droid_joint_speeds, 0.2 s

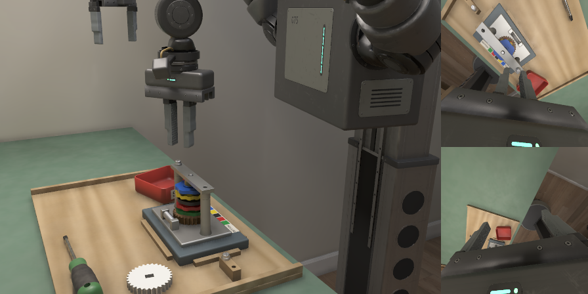R joints 144 19 -136 95 -63 48 -159, 530 -240 1169, 0 0 -100, -71 -70 0, 110. L joints 125 24 -118 121 -63 21 -128, 452 175 1020, 0 0 -100, 74 -67 0, 22. Torso joints 708. Camera 589 906 1239, -26 -92 -30, -96 27 0

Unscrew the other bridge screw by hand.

[0.01, 0.00, 0.00, -0.01, 0.00, 0.01, -0.01, 0.00, -0.15, -0.19, -0.11, -0.07, 0.16, -0.17, -1.71, 0.80, -0.003]
